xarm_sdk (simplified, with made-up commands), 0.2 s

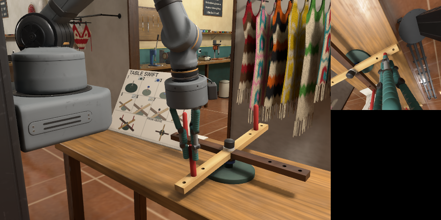R 349 -128 115, 14 0 -99, -96 -23 -14, 14. Base. Camera -197 -560 400, 70 67 -24, 69 -72 -1
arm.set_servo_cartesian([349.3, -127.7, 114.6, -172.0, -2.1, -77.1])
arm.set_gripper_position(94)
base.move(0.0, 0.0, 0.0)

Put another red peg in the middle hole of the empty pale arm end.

arm.set_servo_cartesian([350.6, -126.5, 108.3, -172.5, -1.7, -77.1])
arm.set_gripper_position(2)
